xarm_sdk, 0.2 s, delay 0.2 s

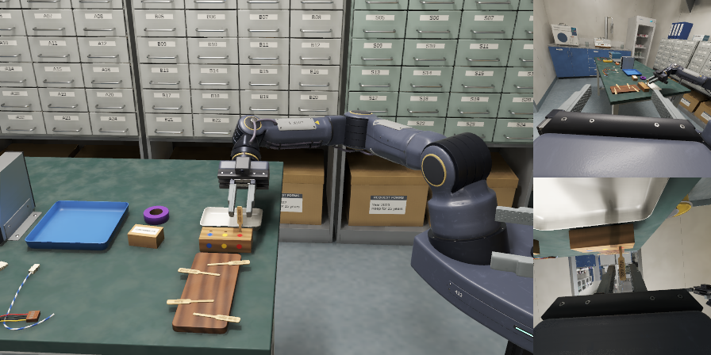R 428 -461 81, 60 68 -42, -74 67 0, 26. L 387 80 270, 48 -87 -7, -88 -48 1, 110. Camera 995 359 653, -55 -71 -44, -79 62 -1
right.set_servo_cartesian([428.1, -461.4, 81.4, 179.4, 64.9, -132.4])
right.set_gripper_position(204)
left.set_servo_cartesian([387.3, 79.6, 270.2, 172.1, -85.9, -53.4])
left.set_gripper_position(850)

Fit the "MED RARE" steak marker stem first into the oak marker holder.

right.set_servo_cartesian([425.8, -464.5, 83.0, 179.3, 64.9, -132.5])
right.set_gripper_position(384)
left.set_servo_cartesian([387.2, 79.7, 270.1, 172.1, -86.0, -53.3])
